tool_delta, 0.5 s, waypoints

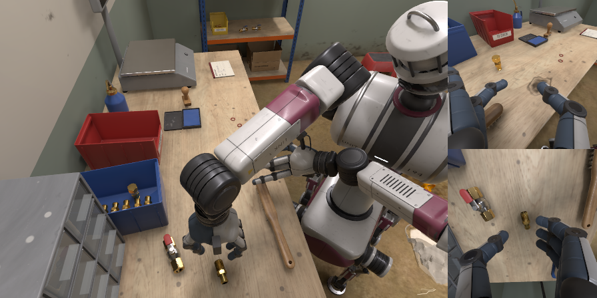R -24 557 235, 0 100 0, 99 0 15, 46, tips 0 -33 145, 23 31 146, 0 31 146, -23 31 146. L 127 577 521, -77 38 52, 58 8 81, 50, tips 0 34 144, 23 -101 131, 0 -33 147, -23 -101 131. Camera 1575, -1 73 69, 100 1 0

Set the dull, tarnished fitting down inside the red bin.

R482510560500499481501t500500500i500500500m500500500r500500500 L500500500500500500501t500500500i500498498m500499500r500498498
